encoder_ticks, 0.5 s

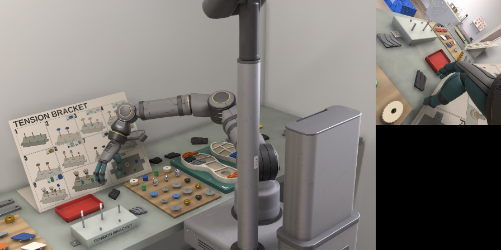R joints 28 70 78 79 -36 62 -61, 494 230 55, 0 0 -100, -17 99 0, 60, tips 12 3 104, 18 75 106, 3 76 105. Torso joints 511. Base. Camera -881 988 844, 73 -58 -37, -63 -78 -4
2362,2839,2941,2952,1643,2752,1352,60,12,3,104,18,75,106,3,76,105,511,0,0,2048

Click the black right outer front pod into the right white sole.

2390,2844,2925,3040,1632,2690,1365,60,12,3,104,18,75,105,4,76,105,511,0,0,2048
